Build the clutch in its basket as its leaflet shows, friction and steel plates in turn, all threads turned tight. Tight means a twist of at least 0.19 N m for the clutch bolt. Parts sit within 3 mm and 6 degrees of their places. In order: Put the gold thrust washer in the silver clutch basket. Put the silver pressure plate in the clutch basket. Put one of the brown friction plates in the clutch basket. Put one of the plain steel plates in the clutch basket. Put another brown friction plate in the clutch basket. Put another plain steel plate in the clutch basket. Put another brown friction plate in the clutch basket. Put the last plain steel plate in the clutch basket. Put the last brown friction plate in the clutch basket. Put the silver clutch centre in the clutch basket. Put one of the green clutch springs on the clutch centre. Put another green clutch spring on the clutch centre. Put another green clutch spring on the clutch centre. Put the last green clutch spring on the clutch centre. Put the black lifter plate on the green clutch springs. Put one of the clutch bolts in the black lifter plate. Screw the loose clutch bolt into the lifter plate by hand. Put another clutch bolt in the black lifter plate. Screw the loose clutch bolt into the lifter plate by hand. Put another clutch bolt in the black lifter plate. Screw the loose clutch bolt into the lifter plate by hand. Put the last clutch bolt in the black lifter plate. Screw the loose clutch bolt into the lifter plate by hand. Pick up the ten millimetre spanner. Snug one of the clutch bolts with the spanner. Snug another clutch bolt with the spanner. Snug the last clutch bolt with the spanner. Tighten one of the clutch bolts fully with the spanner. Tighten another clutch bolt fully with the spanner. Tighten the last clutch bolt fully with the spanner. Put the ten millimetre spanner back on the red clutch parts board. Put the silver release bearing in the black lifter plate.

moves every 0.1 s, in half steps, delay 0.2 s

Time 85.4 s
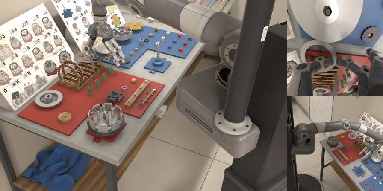C538 R448707577497596474594494468004t500484658i530602673m500512659r470602673e498608515

hold
hold
hold
R500492500
R501482498
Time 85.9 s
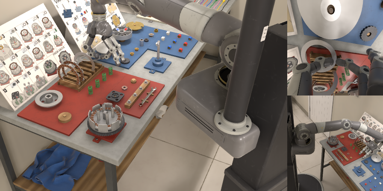C538 R448704577497596474595494470004t500484658i530602673m500512659r470602673e498607514

R501472498
R504464498
R509456494500498500500
R514452488
R518448481500496500500t500504498
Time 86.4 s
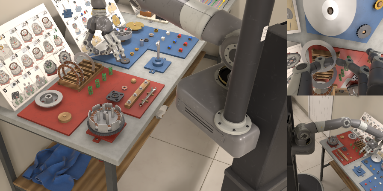C538 R448697576497597474595495470004t500484658i530602673m500512659r470602673e498602513

R523446477500494500500e492438467
R525450469501490498500i500502499r500502499
R522456459503484500500i500504498m500496499r500504498
R518470444509478501500i500505497r500505497
R515482430512472501500i500505497r500505497
